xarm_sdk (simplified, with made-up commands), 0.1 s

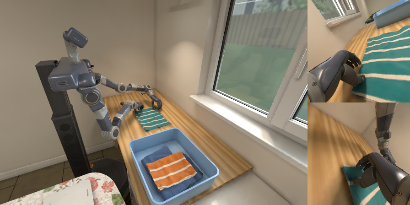R 462 133 823, 21 22 -95, 64 71 31, 35, tips 15 22 124, 21 72 125, 4 72 125, -13 73 121, -27 75 109. L 645 95 824, -7 -38 -92, -44 84 -31, 36, tips 15 -21 124, 21 -72 125, 4 -73 125, -13 -72 122, -28 -75 109. Base. Camera 101 -1023 1542, 37 81 -46, 91 -42 0
right.set_servo_cartesian([462.3, 133.0, 823.5, 162.1, 0.4, 137.8])
right.set_gripper_position(314)
right.move_thumb(14.7, 21.9, 124.2)
right.move_index(21.4, 72.4, 125.5)
right.move_middle(4.1, 72.3, 125.0)
right.move_ring(-12.5, 73.1, 121.1)
right.move_little(-27.4, 74.9, 109.1)
left.set_servo_cartesian([645.5, 95.3, 824.1, -161.6, -13.2, -156.5])
left.set_gripper_position(321)
left.move_thumb(15.0, -21.3, 124.1)
left.move_index(21.3, -72.3, 125.0)
left.move_middle(4.2, -72.8, 124.9)
left.move_ring(-12.7, -72.3, 122.1)
left.move_little(-27.8, -74.8, 108.9)
base.move(0.0, 0.0, 0.0)

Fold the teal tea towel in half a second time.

right.set_servo_cartesian([462.1, 133.6, 821.9, 162.1, 0.3, 137.7])
right.set_gripper_position(327)
right.move_thumb(15.2, 20.7, 124.5)
right.move_index(21.2, 73.1, 125.4)
right.move_middle(4.1, 72.1, 124.9)
right.move_little(-27.2, 74.7, 108.9)
left.set_servo_cartesian([646.0, 95.5, 823.2, -161.6, -13.2, -156.5])
left.set_gripper_position(324)
left.move_thumb(15.0, -20.9, 124.2)
left.move_index(20.4, -72.8, 125.0)
left.move_middle(4.2, -72.9, 124.9)
left.move_ring(-12.4, -72.2, 122.4)
left.move_little(-27.7, -74.8, 108.9)
base.move(0.1, 0.0, 0.0)
